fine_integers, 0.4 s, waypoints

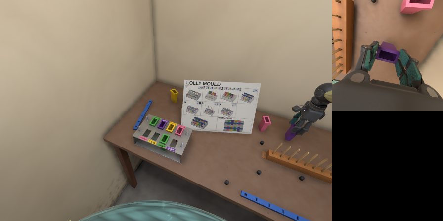R 879 -416 121, 1 1 -100, 100 -5 1, 54. Base. Camera 127 28 779, 66 26 -71, 37 -93 0
87888,-41649,12132,22802,21586,150,5438,0,0,0

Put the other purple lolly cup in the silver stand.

81248,-29167,16880,22804,21613,101,4462,-2,2,-1
